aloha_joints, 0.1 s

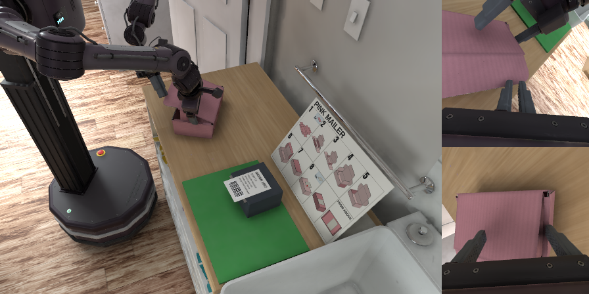R joints 96 30 -118 83 -43 23 -31, 548 -61 102, 1 44 -90, 1 -90 -44, 98. L joints 95 32 -124 125 -17 -41 -34, 424 -43 130, 52 -52 -68, -31 -85 42, 9. Torso joints 749. Base. Camera 783 -931 885, -12 66 -74, 98 17 0
[1.651, 0.554, -2.157, 2.178, -0.291, -0.710, -0.589, 0.08, 1.683, 0.516, -2.063, 1.448, -0.751, 0.393, -0.535, 0.90, 0.749, 0.000, 0.000, 0.000]

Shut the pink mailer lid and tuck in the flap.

[1.632, 0.543, -2.171, 2.131, -0.244, -0.700, -0.628, 0.09, 1.647, 0.524, -2.066, 1.441, -0.718, 0.403, -0.551, 0.91, 0.747, 0.000, 0.000, 0.000]
